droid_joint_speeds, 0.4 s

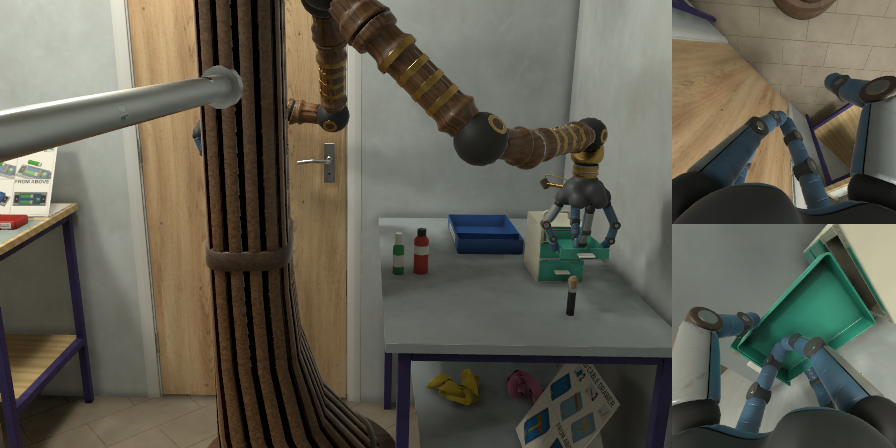R joints 26 44 -73 74 41 -89 46, 719 -92 949, 1 1 -100, 100 -9 1, 97, tips 0 -58 178, 8 0 179, 0 59 178, -4 -1 179. L joints 74 36 91 115 -39 -109 -92, -284 537 1040, 0 0 -100, -5 -100 0, 150, tips 0 85 178, 8 0 181, 0 -85 179, -4 0 181. Torso joints 599. Base. Camera 44 -1639 1460, 4 96 -28, 100 -4 -1

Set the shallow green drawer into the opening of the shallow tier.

[-0.01, -0.02, 0.03, 0.00, 0.03, 0.02, -0.01, 0.58, 0.000, 0.000, 0.000, 0.000, 0.000, 0.000, 0.000, 0.000, 0.000, 0.000, 0.000, 0.000, 0.00, 0.00, 0.00, 0.00, 0.00, 0.00, 0.00, 0.23, 0.000, 0.000, 0.000, 0.000, 0.000, 0.000, 0.000, 0.000, 0.000, 0.000, 0.000, 0.000, 0.000, 0.000, 0.000, 0.000]
